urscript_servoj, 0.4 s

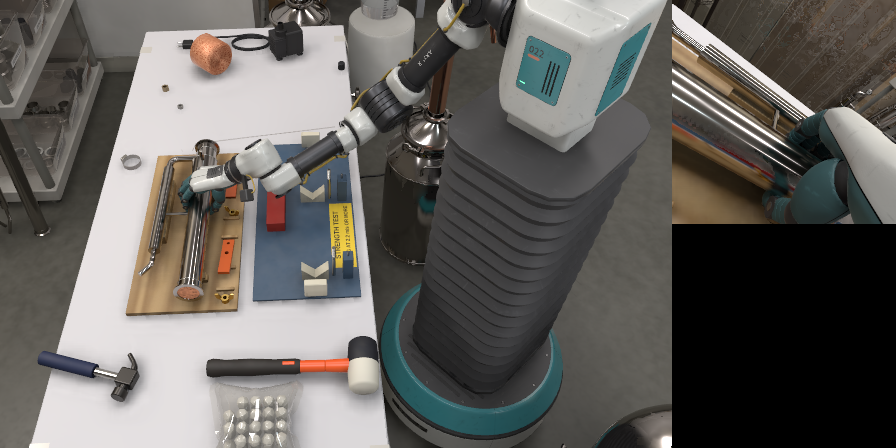R joints 13 26 59 -23 -33 61, 511 -546 777, 22 -21 -95, 70 -65 30, 36, tips 16 25 123, 21 76 125, 4 77 125, -12 80 121, -27 89 109. Torso joints 391. Base. Camera 959 404 1870, -45 -48 -76, -73 69 0
servoj([0.2319, 0.4453, 1.0247, -0.3942, -0.5711, 1.0674])
rq_move(160)
set_thumb([0.016, 0.025, 0.123])
set_index([0.021, 0.076, 0.125])
set_middle([0.004, 0.077, 0.125])
set_ring([-0.012, 0.080, 0.121])
set_little([-0.027, 0.089, 0.109])
set_torso([0.391])
set_base([0.000, 0.000, 0.0000])

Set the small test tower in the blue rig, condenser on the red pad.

servoj([0.1688, 0.4818, 1.2091, -0.3038, -0.6935, 1.0158])
rq_move(199)
set_thumb([0.017, 0.049, 0.116])
set_index([0.020, 0.059, 0.122])
set_middle([0.004, 0.066, 0.123])
set_ring([-0.012, 0.076, 0.121])
set_little([-0.027, 0.086, 0.110])
set_base([0.000, 0.000, -0.0003])
